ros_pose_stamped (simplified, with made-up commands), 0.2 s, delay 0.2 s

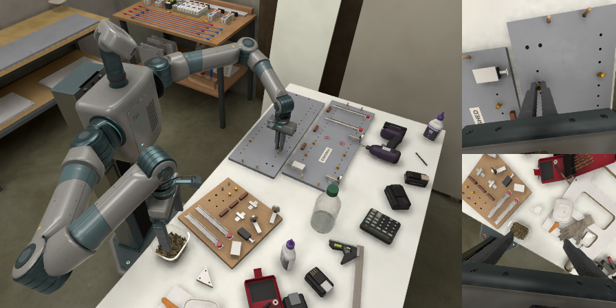R 425 -398 1165, 0 0 -100, 18 -98 0, 122. L 607 326 853, 0 0 -100, -97 24 0, 10. Base. Camera 750 -828 1971, -23 67 -71, 95 30 -2
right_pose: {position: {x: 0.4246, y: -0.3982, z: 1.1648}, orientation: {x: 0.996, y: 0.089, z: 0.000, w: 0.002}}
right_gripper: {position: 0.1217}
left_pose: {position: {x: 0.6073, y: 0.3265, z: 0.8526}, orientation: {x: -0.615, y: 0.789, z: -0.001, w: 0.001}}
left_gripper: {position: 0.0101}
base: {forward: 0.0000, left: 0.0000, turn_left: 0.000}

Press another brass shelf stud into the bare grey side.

right_pose: {position: {x: 0.4245, y: -0.3983, z: 1.1648}, orientation: {x: 0.996, y: 0.089, z: 0.000, w: 0.002}}
left_pose: {position: {x: 0.6072, y: 0.3258, z: 0.8419}, orientation: {x: -0.615, y: 0.789, z: -0.001, w: 0.001}}
left_gripper: {position: 0.0001}
